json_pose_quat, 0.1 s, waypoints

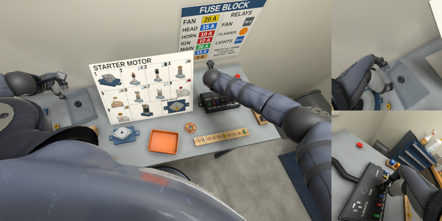R 585 -94 63, 3 -7 -100, 46 -89 7, 0, tips 15 40 125, 17 50 125, 6 44 72, -10 40 65, -21 39 58. L 278 573 160, 0 0 -100, -75 -66 0, 44, tips 15 -17 124, 23 -77 125, 6 -76 125, -10 -40 66, -21 -39 60. Base. Head 23 63. Camera 108 25 708, 42 18 -89, 39 -92 0
{"right": {"position": [0.585, -0.094, 0.063], "rotation": [0.036, 0.971, 0.237, 0.005], "gripper": 0.000, "thumb": [0.015, 0.040, 0.125], "index": [0.017, 0.050, 0.125], "middle": [0.006, 0.044, 0.072], "ring": [-0.010, 0.040, 0.065], "little": [-0.021, 0.039, 0.058]}, "left": {"position": [0.278, 0.573, 0.160], "rotation": [0.001, -0.912, 0.411, -0.001], "gripper": 0.044, "thumb": [0.015, -0.017, 0.124], "index": [0.023, -0.077, 0.125], "middle": [0.006, -0.076, 0.125], "ring": [-0.010, -0.040, 0.066], "little": [-0.021, -0.039, 0.060]}, "base": [0.000, 0.000, 0.000], "head": [0.398, 1.099]}

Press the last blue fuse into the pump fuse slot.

{"right": {"position": [0.582, -0.092, 0.051], "rotation": [0.039, 0.971, 0.237, 0.004], "thumb": [0.015, 0.043, 0.124], "index": [0.017, 0.051, 0.125]}, "left": {"position": [0.278, 0.573, 0.161], "middle": [0.006, -0.075, 0.125], "ring": [-0.010, -0.040, 0.067]}, "head": [0.382, 1.088]}
